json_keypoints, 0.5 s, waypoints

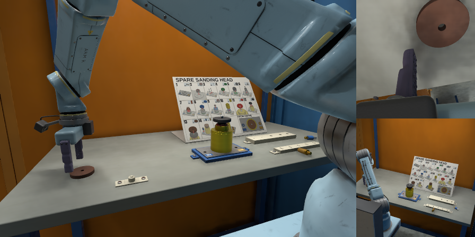R 510 376 40, 0 0 -100, -99 11 0, 71. Camera -29 265 229, 93 -31 -18, -32 -95 -1
{"arm": {"points": [509.6, 376.6, 160.4, 555.0, 371.1, 40.4, 464.5, 381.0, 40.3]}}

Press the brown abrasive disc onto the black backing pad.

{"arm": {"points": [505.8, 364.9, 145.8, 551.4, 359.5, 26.0, 460.9, 369.9, 25.7]}}
